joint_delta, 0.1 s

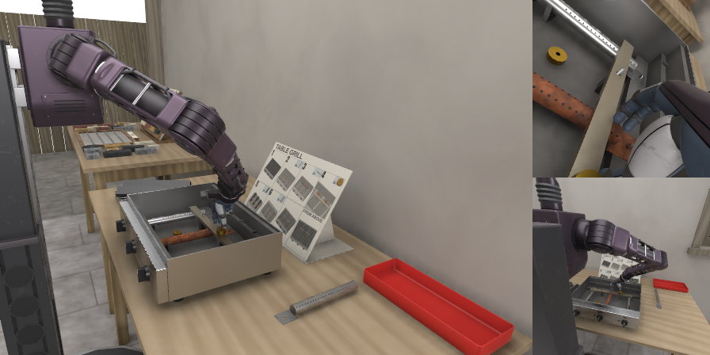R joints 58 53 -103 93 104 -27 -60, 400 -148 67, 0 0 -100, 17 98 0, 45, tips 9 12 104, 20 70 105, 6 70 105, -8 34 55, -18 33 50. Torso joints 815. Base. Camera -5 -1070 537, 49 81 -31, 86 -51 3

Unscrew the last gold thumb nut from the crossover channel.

R499513485530468519533499t507501501i500500500m500500500r500500500l500500500 B500500500
